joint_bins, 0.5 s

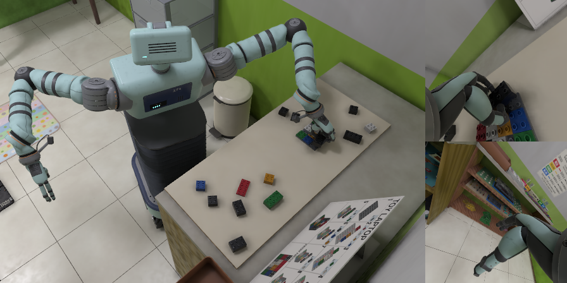R joints -56 50 66 134 107 -63 11, 264 -498 823, 0 0 -100, 100 0 0, 81, tips 13 -10 103, 18 89 104, 3 90 105. L joints 114 115 -104 121 -138 74 -125, 495 472 864, 0 1 -100, -81 -58 0, 17, tips 14 -19 90, 14 -59 91, 5 -38 53. Torso joints 112. Base. Camera 1049 -216 1892, -55 24 -80, 41 91 0

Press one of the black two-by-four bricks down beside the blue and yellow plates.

128 128 128 128 128 128 128 255 128 128 128 128 128 128 128 128 128 120 138 124 121 164 70 77 5 128 128 128 128 128 128 128 128 128 128 128 128 128
